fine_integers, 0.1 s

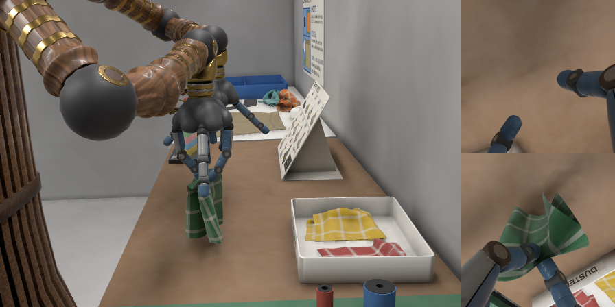R 464 -79 172, 0 0 -100, 100 7 0, 0, tips 0 -9 179, 121 0 175, -1 10 179, -115 0 177. L 470 235 174, 0 0 -100, -34 94 0, 70, tips 0 45 179, 144 0 159, 0 -45 179, -146 0 158. Base. Camera 589 -1220 522, -6 97 -26, 100 5 -4
46447,-7876,17238,21416,22926,-14,23,0,-935,17852,12118,8,17531,-51,1048,17857,-11523,-16,17706,47036,23479,17368,5494,-30919,54,7036,0,4490,17881,14395,7,15948,-6,-4506,17891,-14598,-7,15765,0,0,0

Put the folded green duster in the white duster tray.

47335,-8067,18401,21477,22906,-43,0,0,1425,16185,12106,8,17539,49,-2388,15295,-11510,-16,17709,47025,23484,17357,5496,-30920,58,7046,0,4500,17880,14652,7,15698,27,-4432,17916,-14516,-9,15746,1,-7,-4
